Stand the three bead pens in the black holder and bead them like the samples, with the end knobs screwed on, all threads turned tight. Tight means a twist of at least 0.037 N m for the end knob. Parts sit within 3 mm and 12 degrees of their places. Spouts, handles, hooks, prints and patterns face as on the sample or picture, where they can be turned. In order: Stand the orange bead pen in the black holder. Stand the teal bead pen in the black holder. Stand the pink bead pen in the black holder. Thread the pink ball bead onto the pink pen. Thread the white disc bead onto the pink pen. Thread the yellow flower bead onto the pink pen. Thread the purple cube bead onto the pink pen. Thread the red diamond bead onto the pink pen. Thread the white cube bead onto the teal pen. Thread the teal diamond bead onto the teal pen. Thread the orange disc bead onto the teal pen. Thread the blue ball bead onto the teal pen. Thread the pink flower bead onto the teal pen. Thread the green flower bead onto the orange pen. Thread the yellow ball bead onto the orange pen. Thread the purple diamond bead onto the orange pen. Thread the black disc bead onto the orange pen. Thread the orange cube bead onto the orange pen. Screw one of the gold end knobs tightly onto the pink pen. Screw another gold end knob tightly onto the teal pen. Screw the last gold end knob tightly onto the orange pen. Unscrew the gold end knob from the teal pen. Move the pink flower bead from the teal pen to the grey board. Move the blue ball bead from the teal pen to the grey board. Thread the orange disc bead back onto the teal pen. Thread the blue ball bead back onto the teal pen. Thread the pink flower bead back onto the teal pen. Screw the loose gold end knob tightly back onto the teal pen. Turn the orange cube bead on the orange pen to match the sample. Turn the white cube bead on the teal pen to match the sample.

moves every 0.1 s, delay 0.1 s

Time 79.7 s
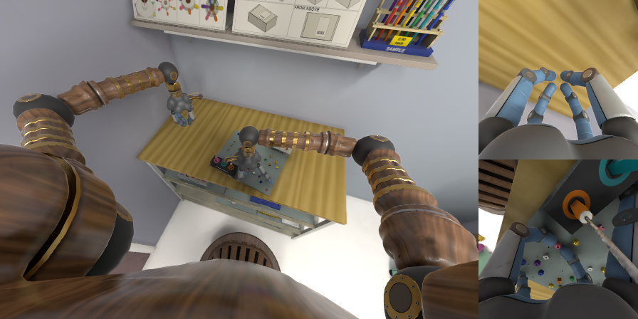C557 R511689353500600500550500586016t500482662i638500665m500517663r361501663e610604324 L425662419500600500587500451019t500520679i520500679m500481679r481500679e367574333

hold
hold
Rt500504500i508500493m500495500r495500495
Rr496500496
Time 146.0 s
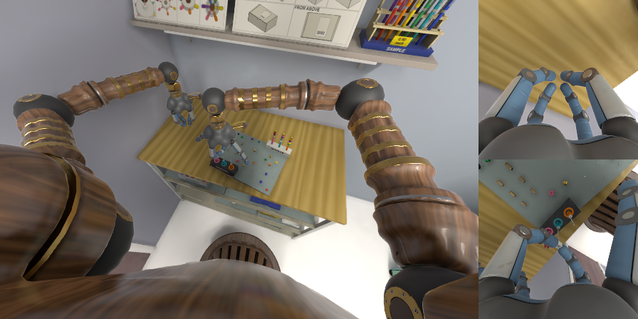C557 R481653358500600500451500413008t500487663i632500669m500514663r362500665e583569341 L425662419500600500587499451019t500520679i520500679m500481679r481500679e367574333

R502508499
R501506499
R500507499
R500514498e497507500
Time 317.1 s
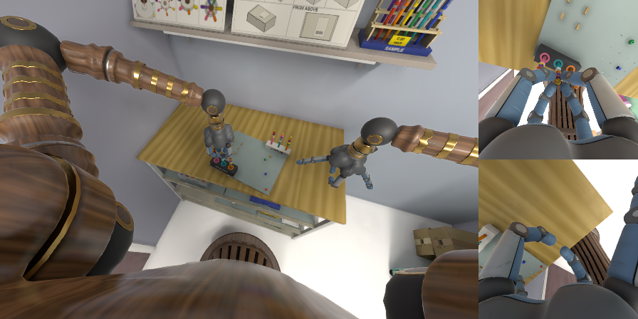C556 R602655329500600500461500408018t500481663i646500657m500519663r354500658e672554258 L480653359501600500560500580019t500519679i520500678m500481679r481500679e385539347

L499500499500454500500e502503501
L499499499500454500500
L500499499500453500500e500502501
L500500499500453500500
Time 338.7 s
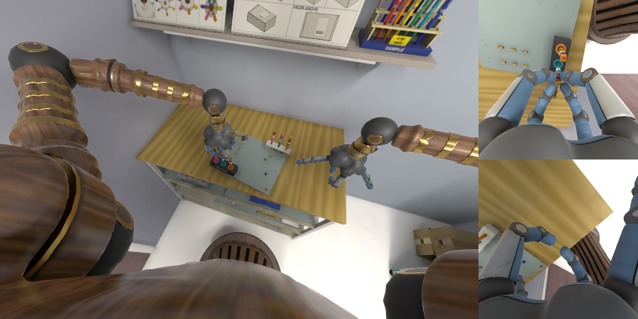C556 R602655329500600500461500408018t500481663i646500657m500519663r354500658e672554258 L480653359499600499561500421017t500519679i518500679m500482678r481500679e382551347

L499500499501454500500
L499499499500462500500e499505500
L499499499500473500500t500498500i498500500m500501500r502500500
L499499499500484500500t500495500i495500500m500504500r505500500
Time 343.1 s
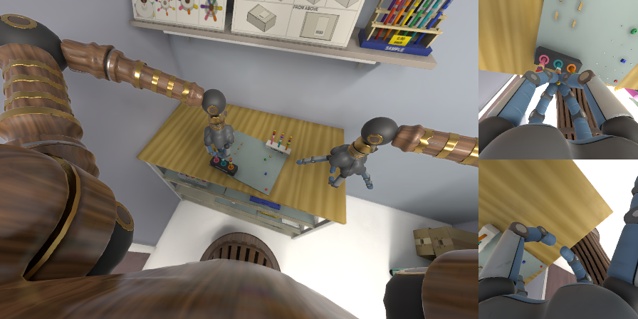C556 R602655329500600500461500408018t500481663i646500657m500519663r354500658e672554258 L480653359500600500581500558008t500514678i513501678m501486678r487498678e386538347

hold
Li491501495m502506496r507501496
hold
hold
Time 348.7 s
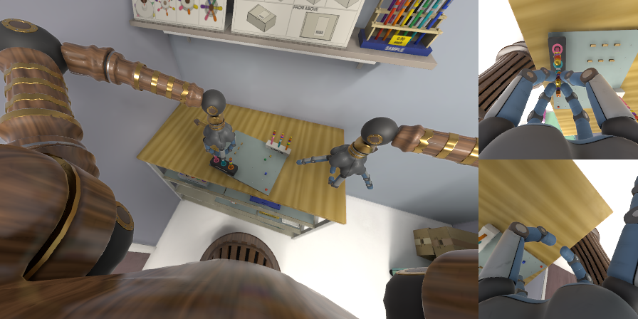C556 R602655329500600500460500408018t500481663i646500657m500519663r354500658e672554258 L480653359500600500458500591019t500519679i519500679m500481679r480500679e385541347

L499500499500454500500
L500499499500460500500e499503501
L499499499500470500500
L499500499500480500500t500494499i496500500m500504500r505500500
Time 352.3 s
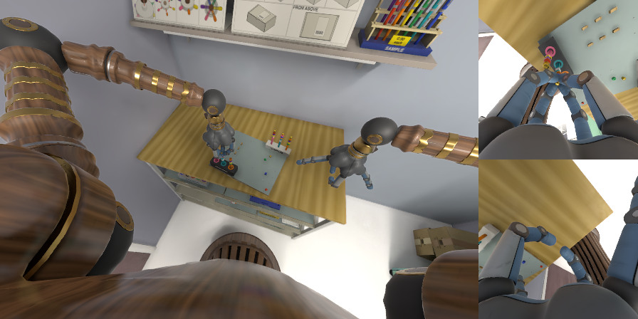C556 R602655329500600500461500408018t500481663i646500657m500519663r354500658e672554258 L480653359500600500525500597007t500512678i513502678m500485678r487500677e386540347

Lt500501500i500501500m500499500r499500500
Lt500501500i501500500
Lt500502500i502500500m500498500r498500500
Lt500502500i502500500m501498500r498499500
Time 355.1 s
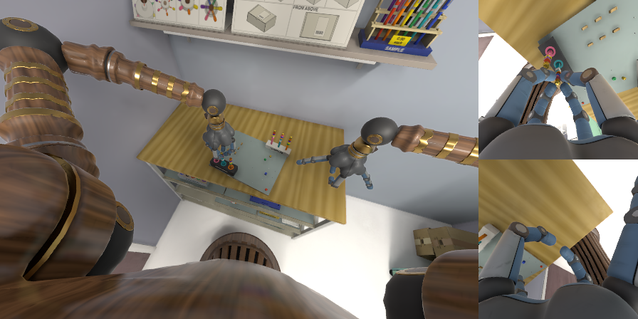C556 R602655329500600500461500408018t500481663i646500657m500519663r354500658e672554258 L480653359500600500525500597018t500519679i520500679m500481678r481500678e386540347

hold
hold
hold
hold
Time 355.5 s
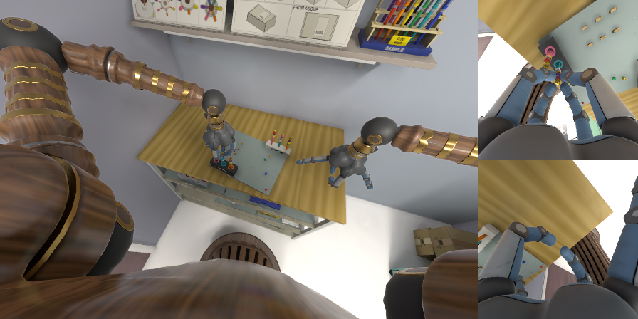C556 R602655329500600500461500408018t500481663i646500657m500519663r354500658e672554258 L480653359500600500525500597018t500519679i520500679m500481678r481500678e386540347

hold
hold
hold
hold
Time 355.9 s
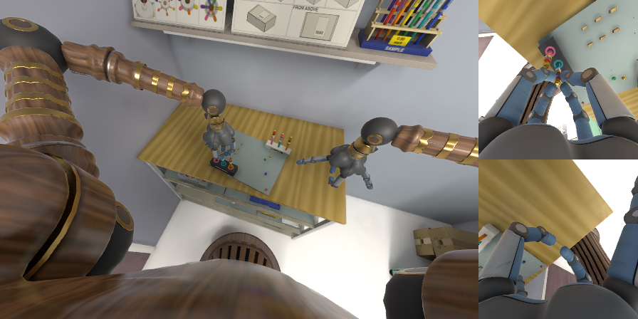C556 R602655329500600500461500408018t500481663i646500657m500519663r354500658e672554258 L480653359500600500525500597018t500519679i520500679m500481678r481500678e386540347

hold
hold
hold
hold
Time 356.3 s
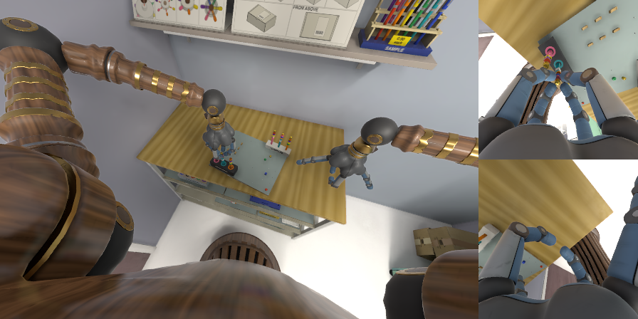C556 R602655329500600500461500408018t500481663i646500657m500519663r354500658e672554258 L480653359500600500525500597018t500519679i520500679m500481678r481500678e386540347

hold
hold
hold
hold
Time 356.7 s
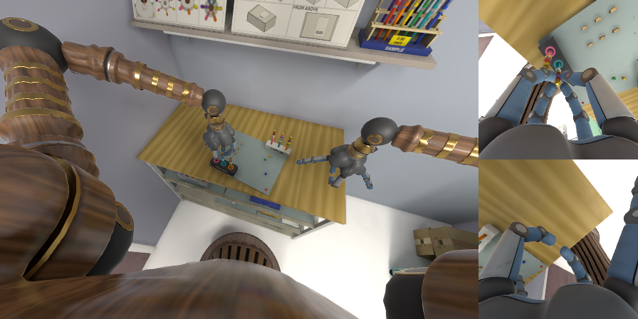C556 R602655329500600500461500408018t500481663i646500657m500519663r354500658e672554258 L480653359500600500525500597018t500519679i520500679m500481678r481500678e386540347

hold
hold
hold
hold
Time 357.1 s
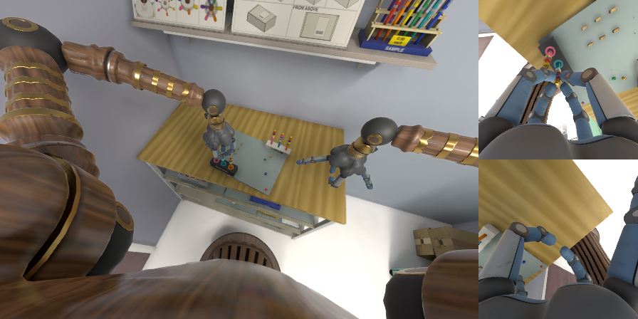C556 R602655329500600500461500408018t500481663i646500657m500519663r354500658e672554258 L480653359500600500525500597018t500519679i520500679m500481678r481500678e386540347

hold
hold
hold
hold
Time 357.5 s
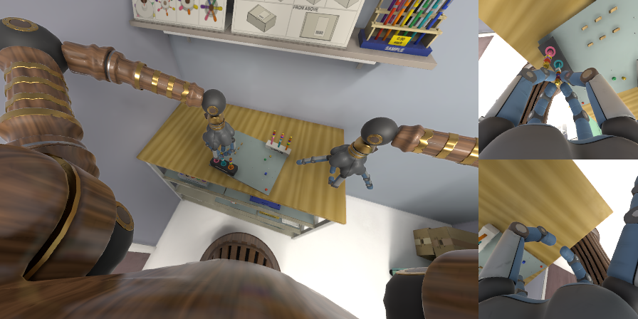C556 R602655329500600500461500408018t500481663i646500657m500519663r354500658e672554258 L480653359500600500525500597018t500519679i520500679m500481678r481500678e386540347

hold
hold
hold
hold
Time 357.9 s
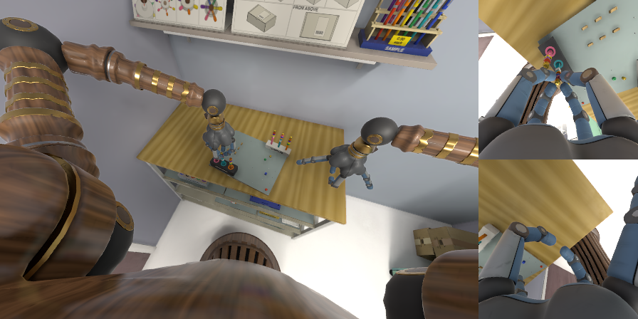C556 R602655329500600500461500408018t500481663i646500657m500519663r354500658e672554258 L480653359500600500525500597018t500519679i520500679m500481678r481500678e386540347

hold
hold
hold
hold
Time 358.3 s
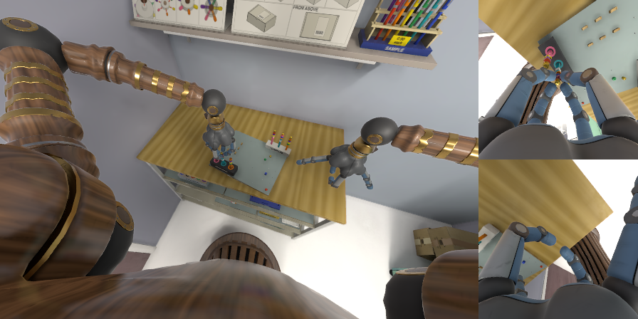C556 R602655329500600500460500408018t500481663i646500657m500519663r354500658e672554258 L480653359500600500525500597018t500519679i520500679m500481678r481500678e386540347

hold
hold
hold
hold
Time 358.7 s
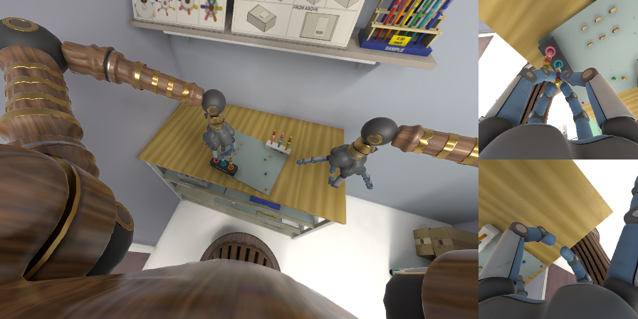C556 R602655329500600500461500408018t500481663i646500657m500519663r354500658e672554258 L480653359500600500525500597018t500519679i520500679m500481678r481500678e386540347

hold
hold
L499496499500489499500e500498499
L499493499500476499500e499496498
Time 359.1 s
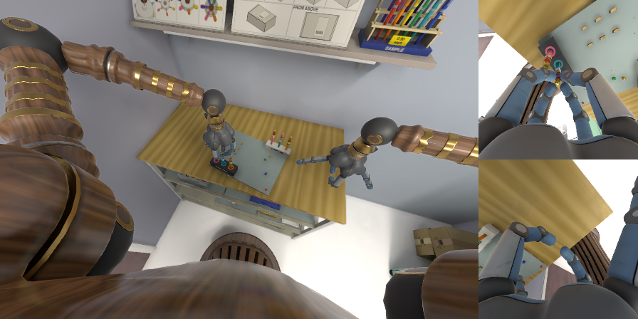C556 R602655329500600500460500408018t500481663i646500657m500519663r354500658e672554258 L480653359500600500518500598018t500519679i520500679m500481678r481500678e385539347

L499492499500465500500e499497499
L499493499500458500500e501499500
L500493499500455500500e500499500
L500493499500454500500e501499500
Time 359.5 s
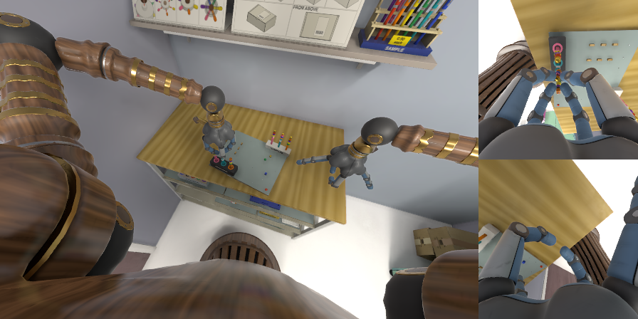C556 R602655329500600500460500408018t500481663i646500657m500519663r354500658e672554258 L480650359501600500458500591018t500519679i520500679m500481678r481500678e385537346

L499493499500454500500e501498500
L499494499499454500500e500498500
L499494499499454500500e501498500
L505495500500460500500e505499503
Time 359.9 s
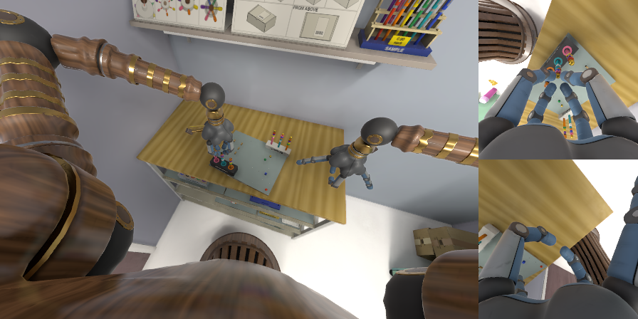C556 R602655329499600500460500408018t500481663i646500657m500519663r354500658e672554258 L480647359500600500409500541018t500519679i520500679m500481678r481500678e384536345

L514497502500472500500e513502509
L525499506500476500500e522504515
L534499509500471500500e532506519
L540499509500466500500e536506520
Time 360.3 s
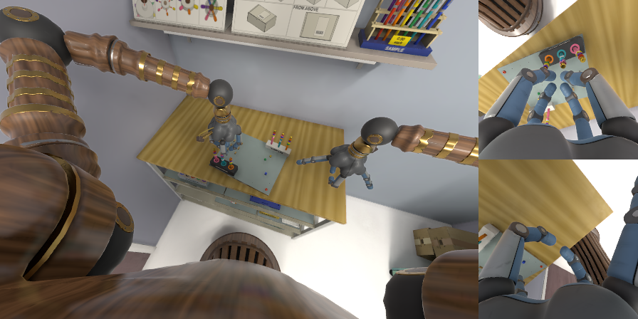C556 R602655329500600500460500408018t500481663i646500657m500519663r354500658e672554258 L490646362500600500400500496018t500519679i520500679m500481678r481500678e394536351

L541499509500465500500e538505519
L540499509500465500500e538505517
L540499509501465500500e538506515
L540499510501464499500e539507513
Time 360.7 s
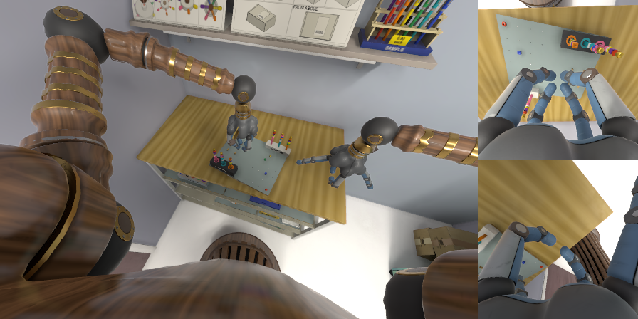C556 R601655329500600500461500408018t500481663i646500657m500519663r354500658e671554258 L509646366500600499417499445018t500519679i520500679m500481678r481500678e411538359

L540499510500464499500e539506511
L540502510500465499500e540507510
L540507509501466499500e540511509
L538517509501467499500e540518508
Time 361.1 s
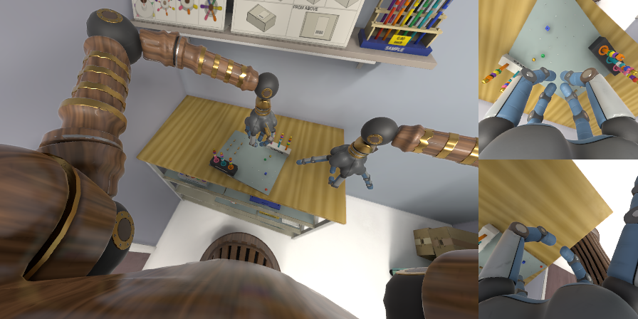C556 R601655329500600500461500408018t500481663i646500657m500519663r354500658e671554258 L527648371500600499458499409018t500519679i520500679m500481678r481500678e429541363

L535530509501468500500e541525507
L530541508501472499500e537529505
L525549506501477499500e532533503
L518547504501483499500e527535502
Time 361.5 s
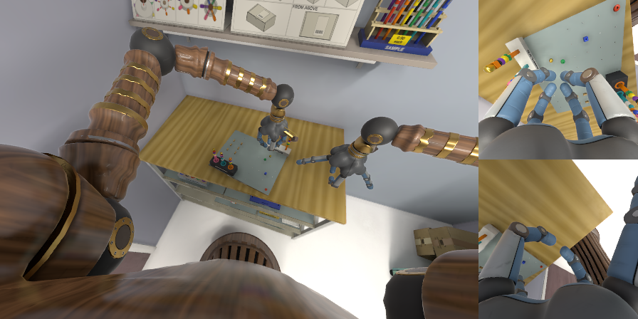C556 R601654329500600500461500408018t500481663i646500657m500519663r354500658e671554258 L542664375500600499500499400018t500519679i520500679m500481678r481500678e446553366

L510537502501490499500e516529501
L502524501501496499500e508518500
L499510499
hold
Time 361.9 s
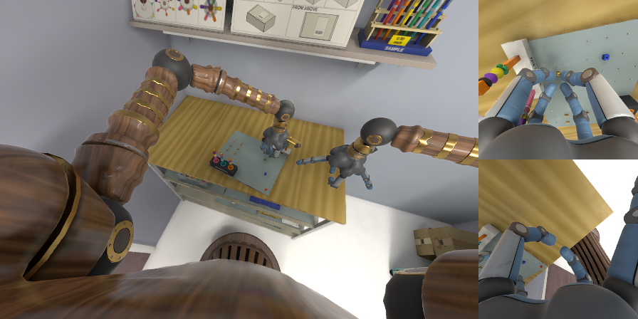C556 R601655329500600500461500408018t500481663i646500657m500519663r354500658e671554258 L545676376500600499510499401018t500519679i520500679m500481678r481500678e451561366

hold
L498500500
hold
hold
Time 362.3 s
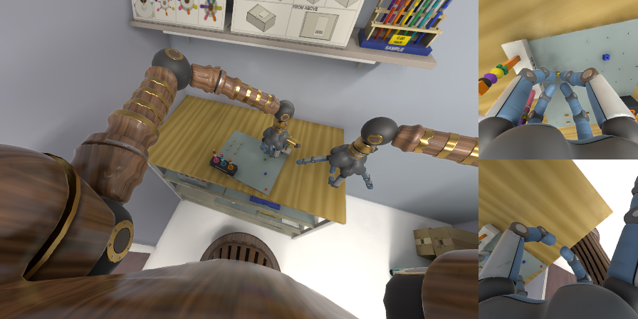C556 R601655329499600500460500408018t500481663i646500657m500519663r354500658e671554258 L545676376500600500510500400018t500519679i520500679m500481678r481500678e451561366

L498499500
hold
hold
hold
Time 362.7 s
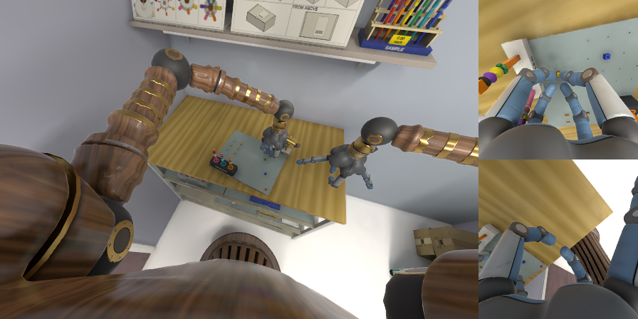C556 R601655329499600500461500408018t500481663i646500657m500519663r354500658e671554258 L545676376500600500510500400018t500519679i520500679m500481678r481500678e450561366

hold
hold
hold
hold
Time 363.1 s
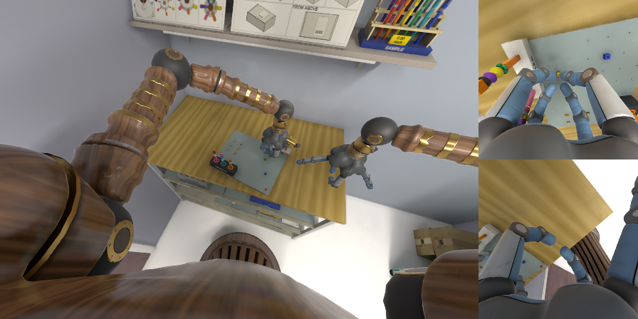C556 R601655329499600500461500408018t500481663i646500657m500519663r354500658e671554258 L545676376500600500510500400018t500519679i520500679m500481678r481500678e450561366

hold
hold
hold
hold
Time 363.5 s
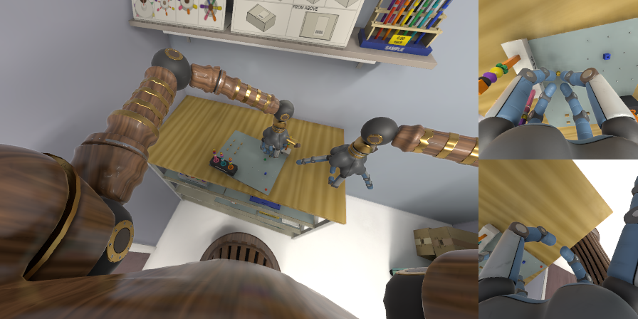C556 R601655329499600500461500408018t500481663i646500657m500519663r354500658e671554258 L545676376500600500510500400018t500519679i520500679m500481678r481500678e450561366

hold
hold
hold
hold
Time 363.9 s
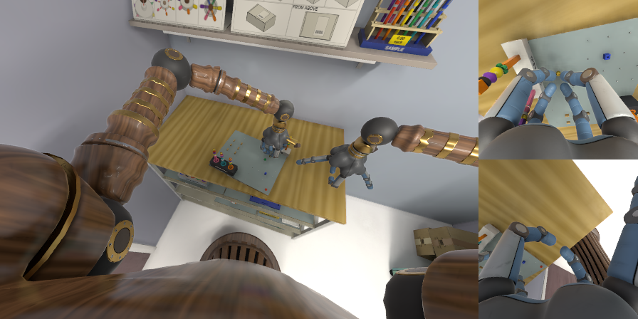C556 R601655329499600500461500408018t500481663i646500657m500519663r354500658e671554258 L545676376500600500510500400018t500519679i520500679m500481678r481500678e450561366

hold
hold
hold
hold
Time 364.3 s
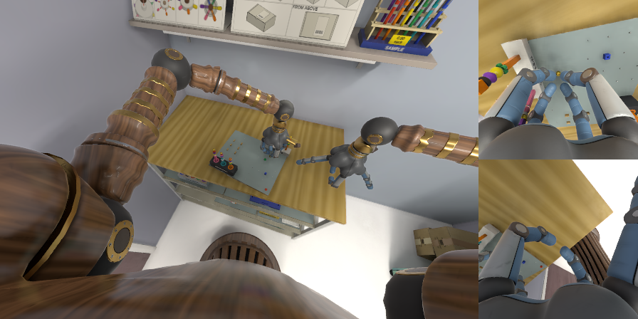C556 R601655329499600500461500408018t500481663i646500657m500519663r354500658e671554258 L545676376500600500510500400018t500519679i520500679m500481678r481500678e450561366

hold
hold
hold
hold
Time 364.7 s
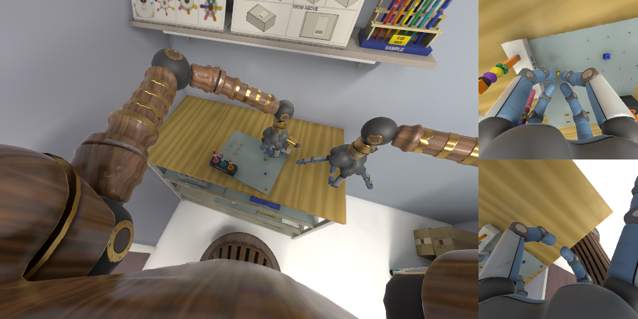C556 R601655329499600500461500408018t500481663i646500657m500519663r354500658e671554258 L545676376500600500510500400018t500519679i520500679m500481678r481500678e450561366

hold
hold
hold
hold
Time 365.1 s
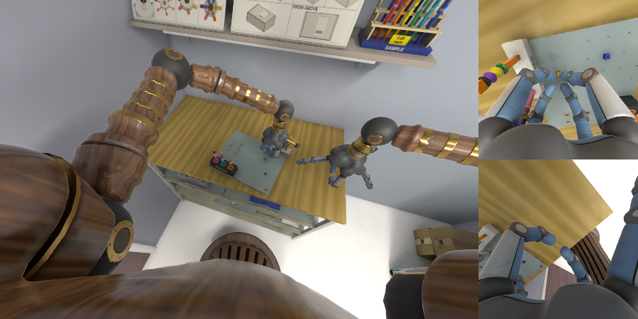C556 R601655329499600500461500408018t500481663i646500657m500519663r354500658e671554258 L545676376500600500510500400018t500519679i520500679m500481678r481500678e450561366

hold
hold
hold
L498509499
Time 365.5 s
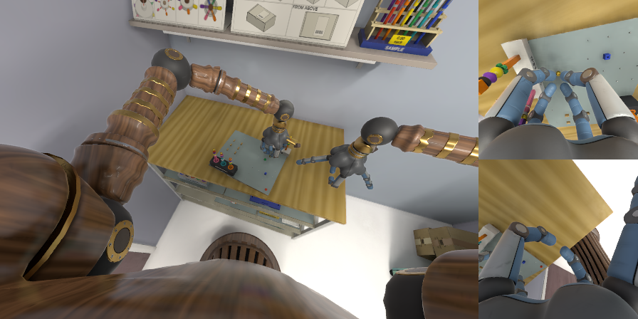C556 R601655329499600500461500408018t500481663i646500657m500519663r354500658e671554258 L545676376500600500510500400018t500519679i520500679m500481678r481500678e450561366

L498518499
L498519499
L499514500t500497500i498500500m500502500r502500500e506509499
L499508499t500495500i495500500m500504500r504500500
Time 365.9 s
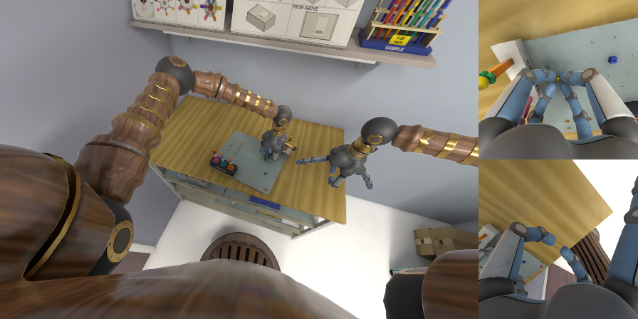C556 R601655329499600500460500408018t500481663i646500657m500519663r354500658e671554258 L544685376500600500510500400018t500519679i519500679m500481678r481500679e452566365

Lt500495500
L499500499t500496500i495500500m500505500r505500500
Lt500498499i497500499m500503499r503500499
Lt500496498i494500497m500506497r506500497
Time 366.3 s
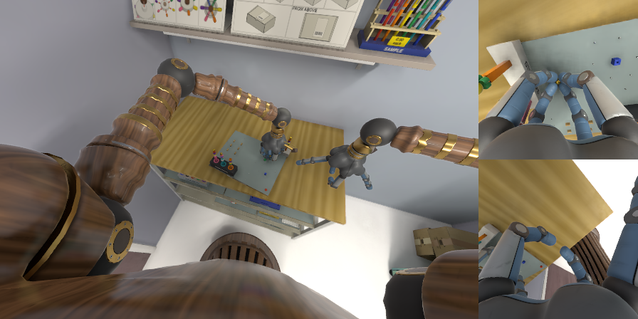C556 R601656329499600500460500408018t500481663i646500657m500519663r354500658e671555258 L545686376500600500510500400009t500514679i515500679m500485679r486500679e452567366

Lt500496497i494500496
Lt500495498i493500497m500507497r506500497
Lm500506497
L499499498t500495498
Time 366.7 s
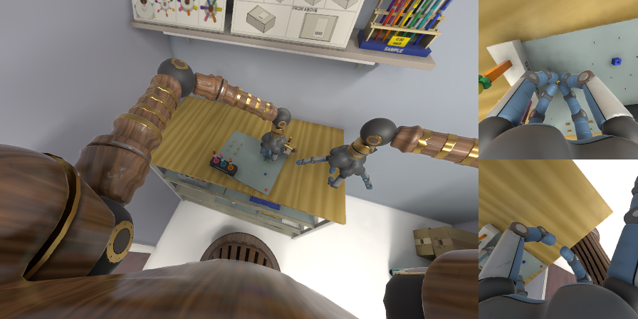C556 R601656329499600500461500408018t500481663i646500657m500519663r354500658e671555258 L545686376500600500510500400008t500513679i514500679m500486679r486500678e452567366

L499498498i494500496
Lm500507496r506500497
L499499499
Lt500495497
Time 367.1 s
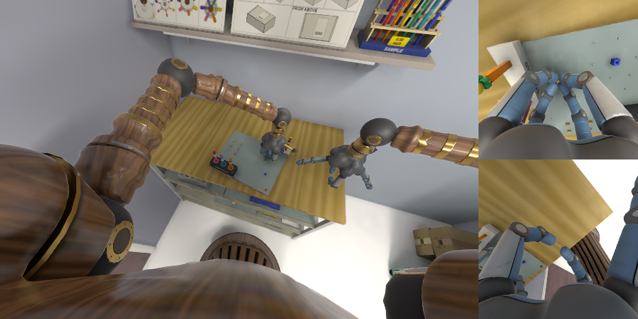C556 R601656329499600500461500408018t500481663i646500657m500519663r354500658e671555258 L545686376500600500510500400007t500513679i514500678m500486678r486500678e452567366

hold
L499499499
hold
hold
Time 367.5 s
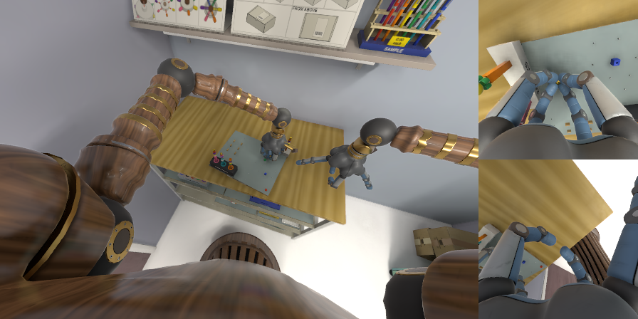C556 R601656329499600500461500408018t500481663i646500657m500519663r354500658e671555258 L545686376500600500510500400007t500513679i514500678m500486678r486500678e452567366

L499497499
L499495499
L499493499
L498488499500499500500
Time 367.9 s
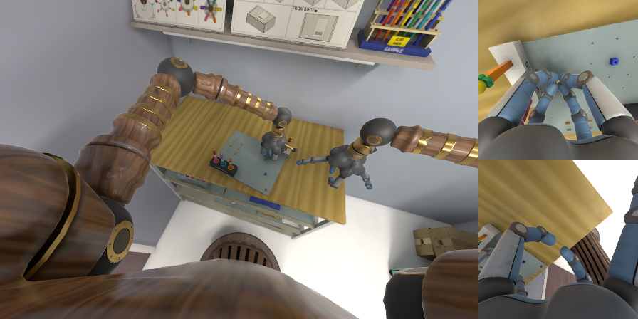C556 R601656329499600500461500408018t500481663i646500657m500519663r354500658e671555258 L545684376500600500510500400007t500513679i514500678m500486678r486500678e451566366

L495479498500498500500
Re500501501 L489470495500495500500e488480501
L478460491500489500500e477469500
L469453486500485500500e468465498
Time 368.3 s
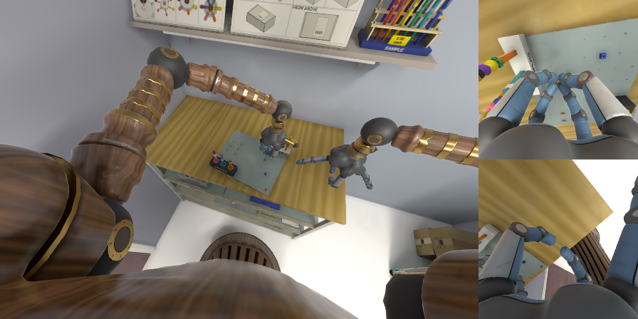C556 R601654329499600500461500408018t500481663i646500657m500519663r354500658e671553257 L540670374500600500519500402007t500513679i514500678m500486678r486500678e444555366

L463453484500482500500e463466496
L460458482499479500500e461469494
L457463481499477500500e460470491
L454470480499476501500e459471488
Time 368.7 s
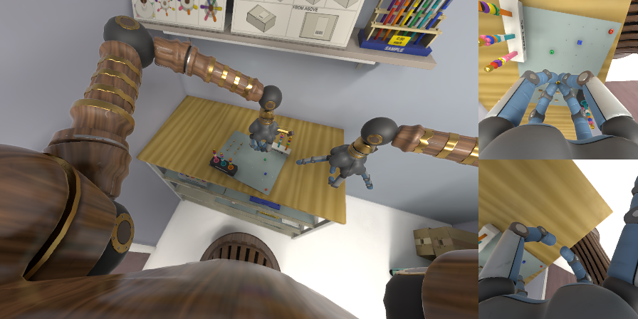C556 R601655329499600500460500408018t500481663i646500657m500519663r354500658e671554258 L523652366501600501548501412007t500513679i514500678m500486678r486500678e426540363

L451478479499475501500i494499497r506501496e458474485
L449485478499474500500e457480483
L449493478499474500500e457484482
L453498480499476500500e463489483
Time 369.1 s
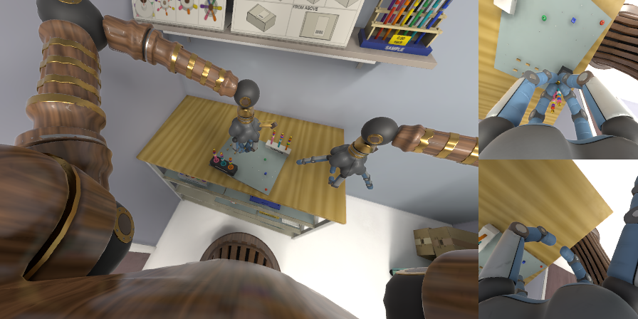C556 R601655329499600500461500408018t500481663i646500657m500519663r354500658e671554258 L501645357501600501578500437007t500513679i514500678m500486678r487500678e407528355

L464501484499481501500e470498488
L476500490499487501500e477508493
L488500495
hold
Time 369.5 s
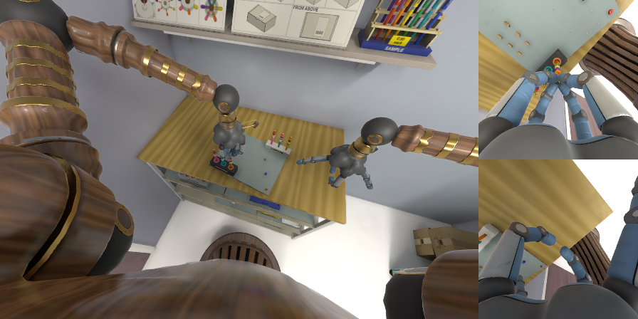C556 R602655329499600500460500408018t500481663i646500657m500519663r354500658e672554258 L491645352501600500589500455007t500513679i514500678m500486678r487500678e396529350

hold
hold
hold
hold
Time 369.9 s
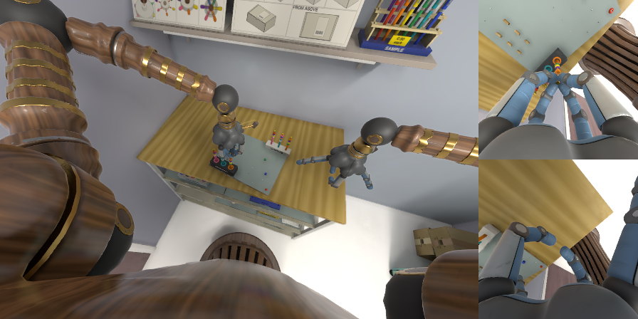C556 R601655329499600500461500408018t500481663i646500657m500519663r354500658e671554258 L490645352500600500589500455007t500513679i514500678m500486678r487500678e396529350

hold
hold
hold
hold
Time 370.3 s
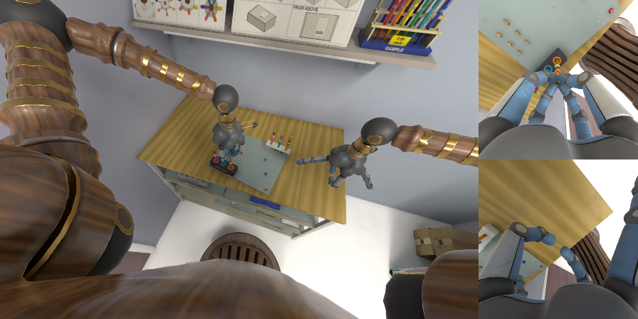C556 R602655329500600500461500408018t500481663i646500657m500519663r354500658e671554258 L490645352500600500589500455007t500513679i514500678m500486678r487500678e396529350

Lm500508496r505501498
hold
hold
hold
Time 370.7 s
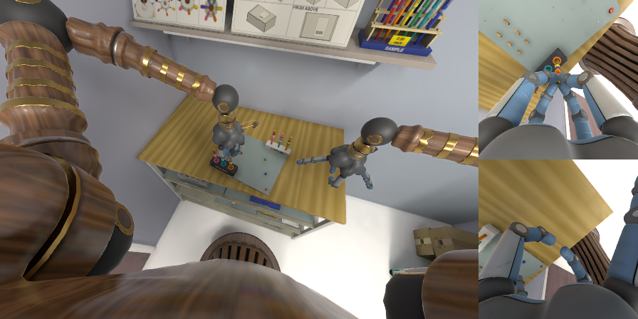C556 R602655329500600500461500408018t500481663i646500657m500519663r354500658e671554258 L490645352500600500589500455007t500513679i514500678m500486678r486500678e396529350

hold
hold
hold
hold
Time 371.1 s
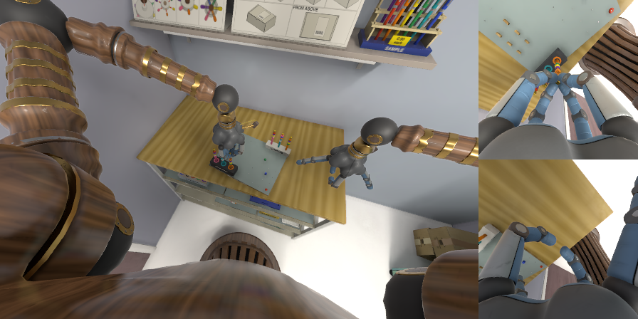C556 R602655329500600500461500408018t500481663i646500657m500519663r354500658e671554258 L490645352500600500589500455007t500513679i514500678m500486678r486500678e396529350

hold
hold
hold
hold
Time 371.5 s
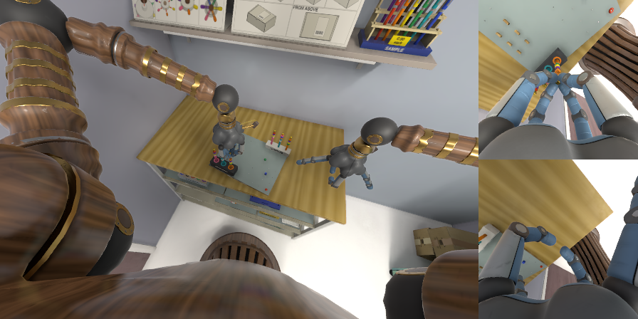C556 R602655329499600500461500408018t500481663i646500657m500519663r354500658e671554258 L490645352500600500589500455007t500513679i514500678m500486678r486500678e396529350

L499508499i495500498r506501497
L499516499
L499515500
L498510500
